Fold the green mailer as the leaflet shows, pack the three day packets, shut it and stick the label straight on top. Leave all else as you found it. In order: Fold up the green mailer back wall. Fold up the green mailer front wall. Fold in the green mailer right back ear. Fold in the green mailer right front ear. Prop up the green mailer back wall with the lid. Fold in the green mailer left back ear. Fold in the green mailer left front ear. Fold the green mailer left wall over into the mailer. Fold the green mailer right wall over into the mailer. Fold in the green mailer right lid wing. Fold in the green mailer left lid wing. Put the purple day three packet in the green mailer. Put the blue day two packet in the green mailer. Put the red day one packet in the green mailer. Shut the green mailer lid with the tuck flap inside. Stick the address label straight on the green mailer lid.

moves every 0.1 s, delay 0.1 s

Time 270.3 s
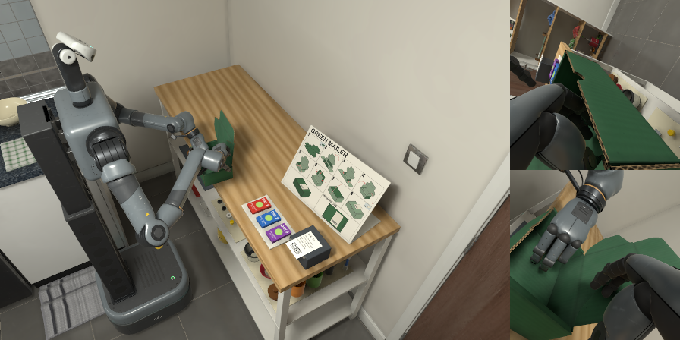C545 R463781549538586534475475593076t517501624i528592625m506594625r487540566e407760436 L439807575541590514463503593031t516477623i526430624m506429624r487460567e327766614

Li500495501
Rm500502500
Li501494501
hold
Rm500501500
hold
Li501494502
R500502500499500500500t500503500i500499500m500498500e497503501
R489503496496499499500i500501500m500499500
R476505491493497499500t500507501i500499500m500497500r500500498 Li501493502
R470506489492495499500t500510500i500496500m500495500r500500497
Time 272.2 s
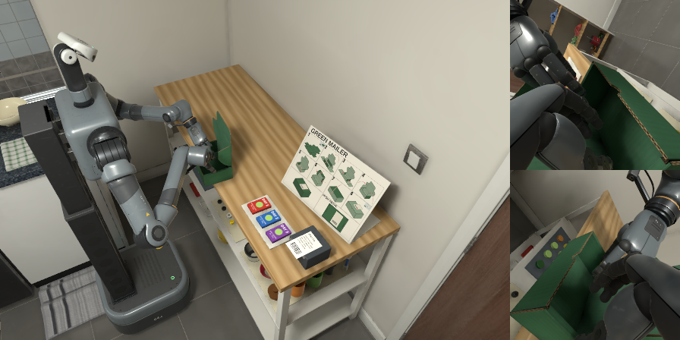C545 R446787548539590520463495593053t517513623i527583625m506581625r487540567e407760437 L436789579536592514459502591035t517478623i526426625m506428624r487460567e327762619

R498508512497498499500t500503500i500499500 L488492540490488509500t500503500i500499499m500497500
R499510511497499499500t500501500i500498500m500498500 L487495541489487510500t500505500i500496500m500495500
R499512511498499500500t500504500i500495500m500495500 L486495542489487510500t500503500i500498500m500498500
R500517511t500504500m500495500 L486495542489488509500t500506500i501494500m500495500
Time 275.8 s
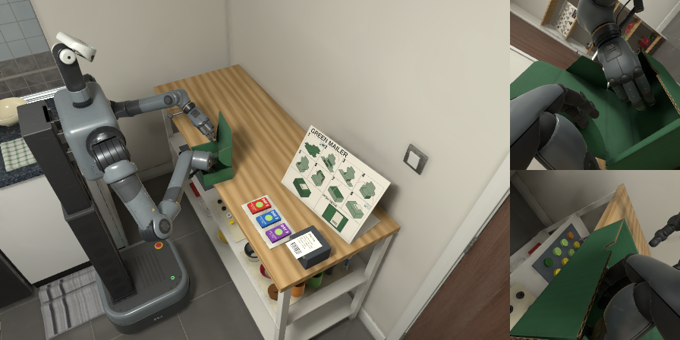C545 R446806558539590518461498592030t517523623i526569625m506570624r487540567e407766446 L441783592547588500447528580076t517500624i528407624m506408625r487460567e322764616

L513501502505502497500
Ri501514502
L502501501500500500500
Ri501514502
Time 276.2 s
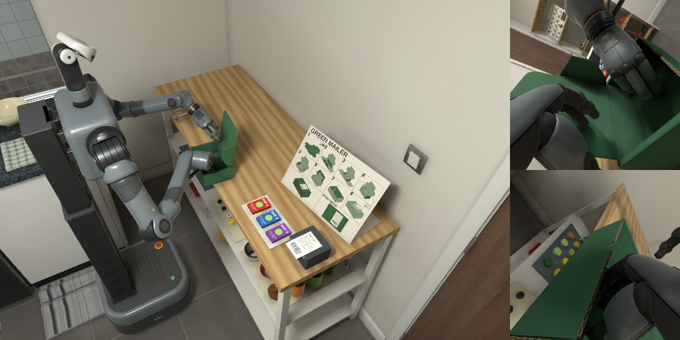C545 R446806558539590518461498592031t517523623i526570625m506570624r487540567e407766446 L445783593551586504451525583076t517500624i528407624m506407625r487460567e325764616

hold
Ri501515501
hold
R499511500 L500502500t500497500i500503500m500501500
L491503496502501502500
L481504491505503504500t500492501i500505501m500504500r500500498
Ri501516502 L476505489506504505500t501489501i500506501m500506500r500500497
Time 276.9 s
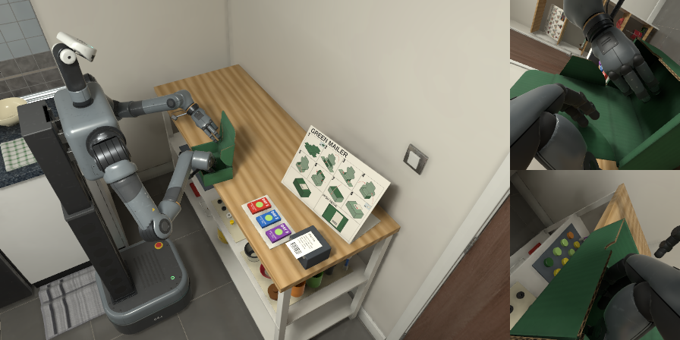C545 R446806558539590518461498592031t517523623i526570624m506570624r487540567e407766446 L443783592550586505451524584073t517498624i528409624m506407625r487460567e323764616

L475505490506504504500t500493500m500504500r500500497
L475505495505504504500t500493500i500505500m500504500r500500497e483498501
L477503503504504504500t500494499i500505499m500505499r500500497
L479501517503502502500t500505499i500498499m500501500r500500503
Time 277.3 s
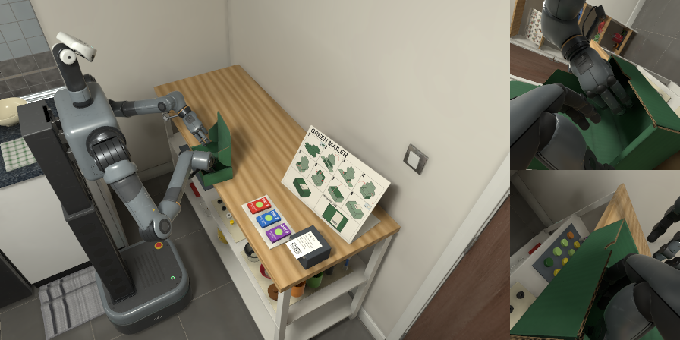C545 R446806558539590518461498592031t517523623i526570625m506570624r487540567e407766447 L432785588545589510455513588057t517488624i527416625m506413625r487460563e316763617

Ri501516501 L481500529
L482499537t500507500
L483499536
Ri502517502 L490500523
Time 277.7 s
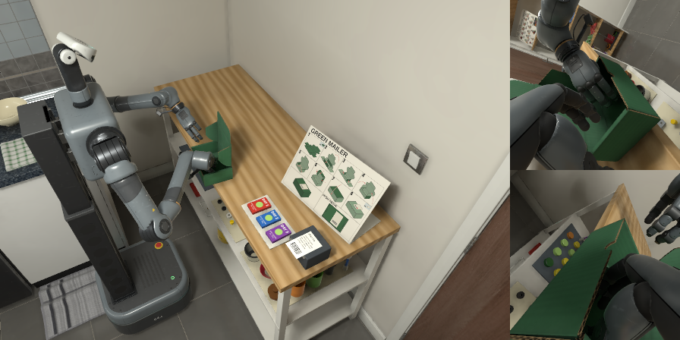C545 R446806558539590518461498592031t517523623i526570624m506570624r487540567e407766446 L423784598544589512456510589061t517492623i527414624m506414625r487460566e307758620

hold
L501501501500500501500
hold
R499509500 L502500503499499501500t500502500i500498500m500497500
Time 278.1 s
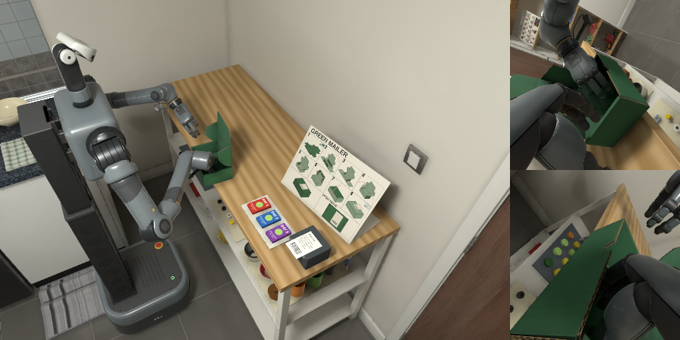C545 R446806558539590518461498592031t517523623i526570625m506570624r487540567e407766446 L420784603544589511456510589063t517493624i527414624m506414625r487460566e304756621

R500501501 L505495508493496503500
R501493502t500498500i502519500m500503500 L509490513487493506500m500498500
R504492506499499497500i501512499 L511487515485492507500t500504500i500496500m500497500
R505494508500498494500t500497500i501513498m500504500 L510486514485492507500t500502500i500498500m500498500
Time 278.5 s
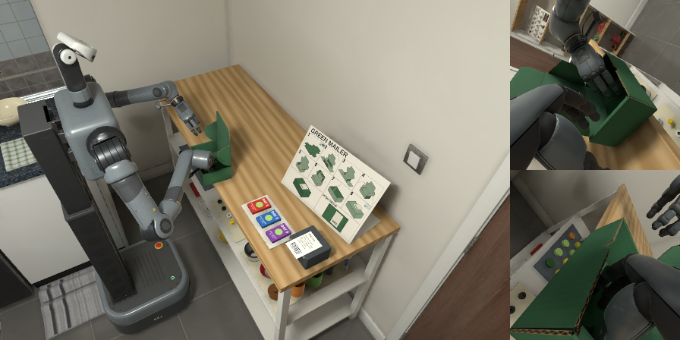C545 R446804559539591517461500592041t517522623i527588626m506572624r487540567e408766447 L422781607538592503449518584067t517495624i527412624m506411625r487460566e308756623

R504498509501498492500t500502500i500503500m500501500r500500499 L509486513485491507500t500505500i500495500m500495500e515502501
R504499510501498492500t500494500i499487499m500505500r500500499 L509486513484491507500t500502500i500498500m500498500
R504501510501497493500r500500501 L509487514484491507500t500506500i501494500m500494500
R506502511501497493500t500492500i499491499m500506500r500500501 L509489514486492506500m500496500
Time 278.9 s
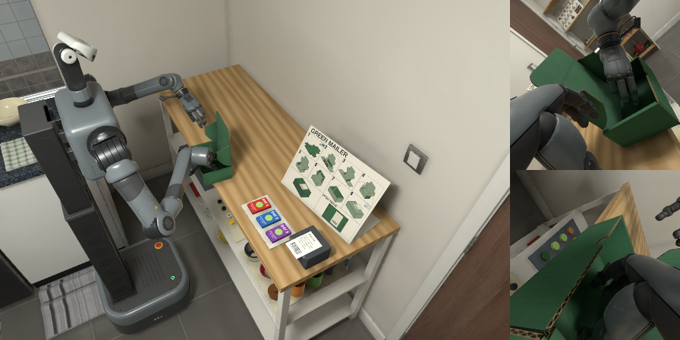C545 R449803563548586519458503591045t517519623i527585625m506576624r487540566e409766450 L426775612529595485437531571075t517499624i528407624m506407625r487460566e315756624

R506502511501498493500i500499500 L506493508492495504500i500497500
R505501510502498492500t500496500i500502500m500503500
R505501509502497492500t500496500i500503500m500504500
R505501509501497493500m500503500 L499500500
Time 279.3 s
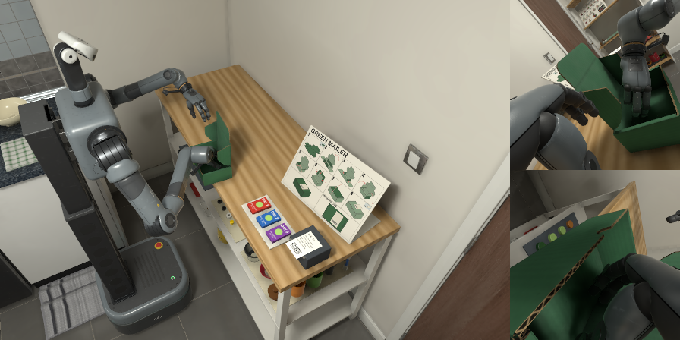C545 R452804568556580523455506589052t517513623i527581624m506581624r487540567e410767453 L428772614525594477431534564083t517503624i528404624m506404625r487460566e317756625

R509501509500497496500
R513500510
R516501509500498500500 L500501500499500500500
R515500508501497500500
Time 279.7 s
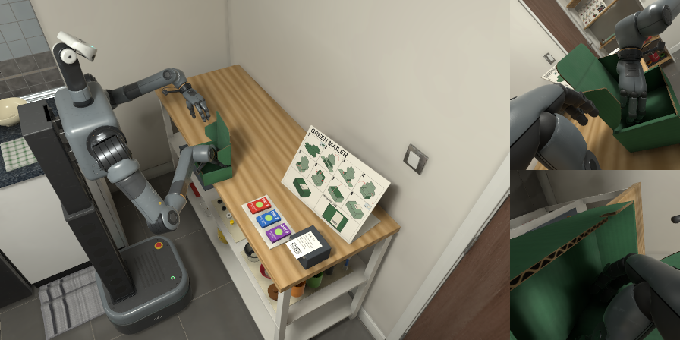C545 R456804572559577525452508587056t517510623i527583624m506584624r487540567e414766457 L428772615525594477431534564083t517503624i528404624m506404625r487460566e317756625

R515500508501497500500
R515500508500497500500
R515500508
R515500509500498500500 L501500500
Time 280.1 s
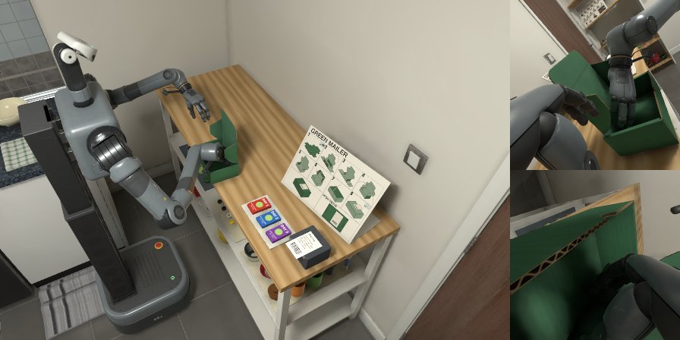C545 R462804576558576528448508585056t517510623i527583624m506584624r487540567e420763460 L428772614525594476431535563083t517503624i528404624m506404625r487460566e317756625

R515500509500497500500
R513499507500497501500t500498500i500502500m500502500 L500500500
R502495497499501506500t500496500i500503500m500503500e504497501
R491490488498505511500t500498500i500502500m500502500e498500493
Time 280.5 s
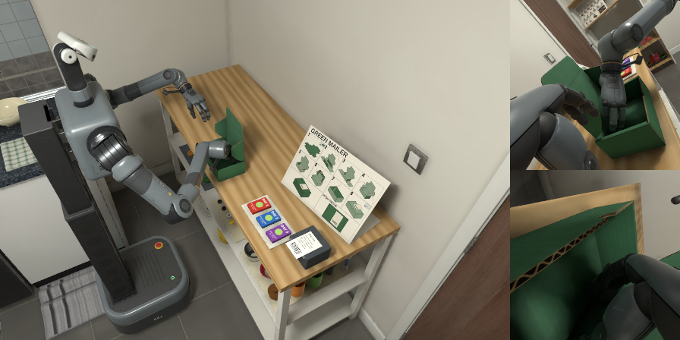C545 R468803579556577530446507584058t517509623i527584624m506585624r487540567e424761463 L428773614525594476431535563083t517503624i528404624m506404625r487460566e317756625

R485487483497506513500t500495500i500505500m500504500e498500489
R484485483497506514500t500498500i500502500m500502500e500498490
R483479489496504515500t500496500i500504500m500504500e504495496
R481473495494502516500t500499500i500501500m500502500
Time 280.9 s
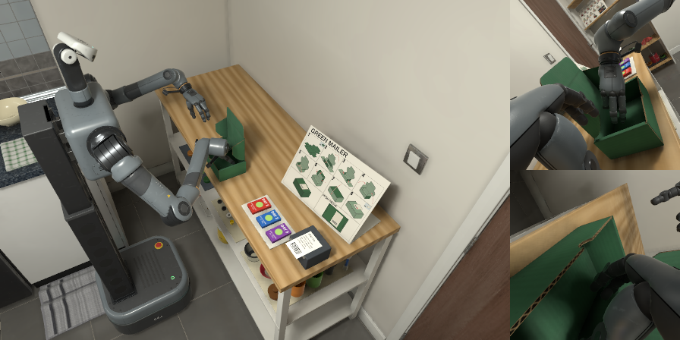C545 R461798572542588522452501588066t517506623i527588624m506588624r487540567e424760459 L428772614525594476431535563083t517503624i528404624m506404625r487460566e317756625

R479468498493500517500t500497500i500503500m500503500
R481468495493500517500t500498500m500501500
R490478478495500511500t500497500i500503500m500503500
R501490460i500501500m500501500
